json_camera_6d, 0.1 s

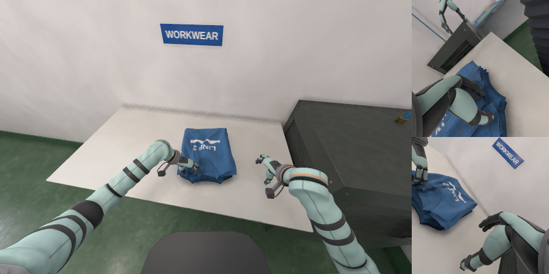R 220 136 537, -2 55 84, -14 -83 54, 70, tips 13 -2 104, 18 80 105, 4 80 105. L -83 171 668, 0 69 72, -99 10 -10, 36, tips 13 -15 104, 18 -63 106, 3 -63 105. Base. Head 0 45. Camera 687, 0 -69 -73
{"right": {"position": [0.220, 0.136, 0.537], "rotation": [-0.990, 0.107, -0.097, -0.142, -0.829, 0.540], "gripper": 0.070, "thumb": [0.013, -0.002, 0.104], "index": [0.018, 0.080, 0.105], "middle": [0.004, 0.080, 0.105]}, "left": {"position": [-0.083, 0.171, 0.668], "rotation": [0.138, 0.717, -0.683, -0.990, 0.100, -0.095], "gripper": 0.036, "thumb": [0.013, -0.015, 0.104], "index": [0.018, -0.063, 0.106], "middle": [0.003, -0.063, 0.105]}, "base": [0.000, 0.000, 0.000], "head": [-0.002, 0.784]}

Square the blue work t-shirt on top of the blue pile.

{"right": {"position": [0.220, 0.136, 0.537], "rotation": [-0.990, 0.107, -0.096, -0.143, -0.830, 0.539], "gripper": 0.070, "thumb": [0.013, -0.002, 0.104], "index": [0.018, 0.080, 0.105], "middle": [0.004, 0.080, 0.105]}, "left": {"position": [-0.083, 0.159, 0.653], "rotation": [0.138, 0.721, -0.679, -0.990, 0.106, -0.088], "gripper": 0.036, "thumb": [0.013, -0.014, 0.104], "index": [0.018, -0.064, 0.106], "middle": [0.003, -0.064, 0.105]}, "base": [0.000, 0.000, 0.000], "head": [-0.002, 0.782]}
